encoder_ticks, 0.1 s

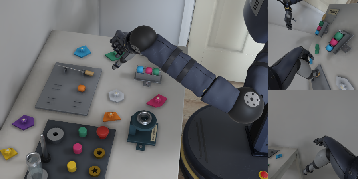R joints 19 50 -3 129 -134 55 -117, 544 -224 169, 47 63 -62, 88 -26 40, 96, tips 15 -12 123, 21 106 124, 4 106 125, -13 107 122, -28 104 102. L joints 59 55 -47 95 99 -68 -79, 587 233 74, 51 -8 -86, 14 99 0, 24, tips 15 -20 124, 15 -74 126, 6 -44 72, -10 -42 63, -21 -40 58. Torso joints 608. Camera 559 1165 866, -2 -71 -70, -100 -1 5
2265,2619,2015,3520,527,2675,720,96,15,-12,123,21,106,124,4,106,125,-13,107,122,-28,104,102,2724,2671,1516,3130,3173,1273,1154,24,15,-20,124,15,-74,126,6,-44,72,-10,-42,63,-21,-40,58,608

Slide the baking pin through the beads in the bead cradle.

2266,2619,2015,3520,528,2676,720,96,15,-12,123,21,106,124,4,106,125,-13,107,122,-28,104,102,2771,2591,1498,2984,3164,1240,1087,23,15,-20,124,15,-74,126,6,-43,74,-10,-41,65,-21,-40,59,608
